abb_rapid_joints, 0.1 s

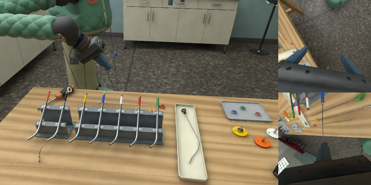R joints 68 77 -65 96 113 -63 -109, 793 -541 192, 37 54 -76, -74 -32 -59, 0. L joints 106 18 -88 84 -76 98 -113, 814 -66 384, 0 0 -100, 0 100 0, 110. Torso joints 639. Camera 1365 -1078 568, -51 67 -54, 79 62 2
T_ROB_R: MoveAbsJ [68.1,77.0,-64.9,95.6,112.6,-62.6,-109.1], vmax, fine, tool0;
T_ROB_R: g_MoveTo 0.0;
T_ROB_L: MoveAbsJ [106.4,18.4,-88.2,83.8,-75.6,98.2,-113.3], vmax, fine, tool0;
T_ROB_L: g_MoveTo 110.0;
Set_torso [638.7];

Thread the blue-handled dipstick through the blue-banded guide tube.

T_ROB_R: MoveAbsJ [67.0,77.2,-64.9,94.8,112.7,-61.3,-112.9], vmax, fine, tool0;
